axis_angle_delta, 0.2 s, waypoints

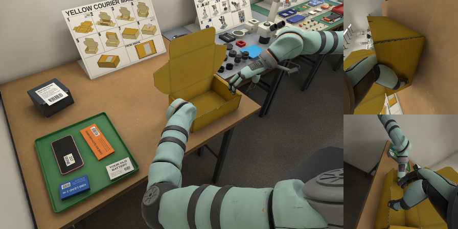R 472 -77 143, 7 16 -99, 37 91 17, 43, tips 13 10 105, 18 66 105, 4 67 105. L 601 92 30, 70 11 -70, -8 99 7, 6, tips 13 -31 104, 18 -49 105, 3 -50 105. Base. Camera 117 458 647, 57 -40 -72, -57 -82 0

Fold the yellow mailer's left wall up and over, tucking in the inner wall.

right position: 0.0 0.0 -0.1; rotation: -0.41 0.86 0.30 0.2; gripper: 3.7; thumb: 0.0 0.7 -0.1; index: 0.0 -0.5 -0.1; middle: 0.0 -0.3 -0.1
left position: 0.3 0.0 -0.5; rotation: 0.18 -0.95 0.26 0.5; gripper: 0.0; thumb: 0.1 -1.4 -0.5; index: 0.0 0.9 -0.3; middle: 0.1 0.4 -0.2
base: 0.0 0.0 0.0
